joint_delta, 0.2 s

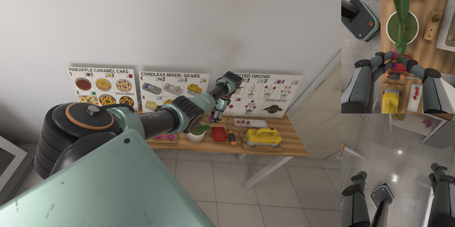R joints 44 92 120 -93 116 -42, 381 -495 640, 35 -30 -89, -45 -89 12, 126, tips 0 -75 146, 12 74 147, -12 74 147. L joints 52 6 36 1 -98 -138, 612 312 177, -18 3 -98, 66 74 -10, 12, tips 0 14 144, 12 -16 146, -12 -16 146. Torso joints 925. Base. Head 50 50. Camera 103 58 833, 41 50 -77, 77 -64 0

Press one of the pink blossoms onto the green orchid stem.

Rt500500500i500500500m500500500 L507499475499519500488t500470482i500526487m500526487 B500500500 E499500
